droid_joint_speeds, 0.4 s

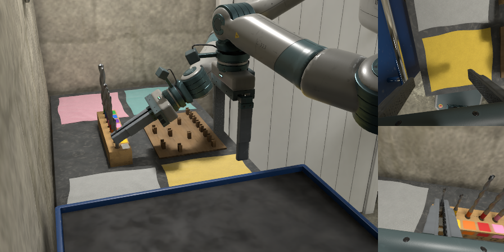R joints 58 9 -90 73 -2 -51 84, 805 71 876, 84 22 -50, 25 -97 0, 9. L joints 54 47 -60 115 69 -101 74, 531 263 954, 0 0 -100, 25 -97 0, 128. Torso joints 816. Camera 656 1120 1378, -4 -91 -41, -100 4 -1

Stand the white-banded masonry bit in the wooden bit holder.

[-0.02, -0.02, -0.03, -0.06, -0.04, 0.04, 0.05, 1.00, 0.00, 0.00, 0.00, 0.00, 0.00, 0.00, 0.00, 0.00, -0.001]
